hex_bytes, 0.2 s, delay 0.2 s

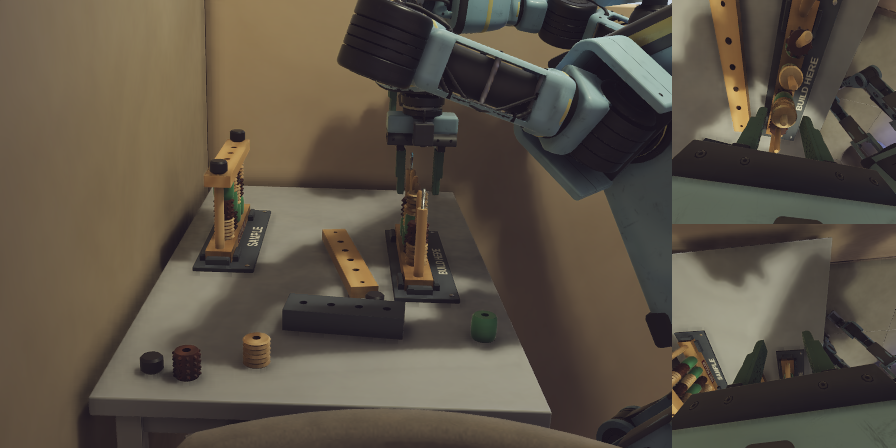R 153 283 1638, -1 100 0, 99 1 14, 50. L 146 356 1297, 0 100 0, 100 0 -1, 47. Base. Camera 504, 1 31 95, 100 -3 0

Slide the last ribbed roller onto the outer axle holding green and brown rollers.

8008008008008008008AB7547936BE80080080093A800800800
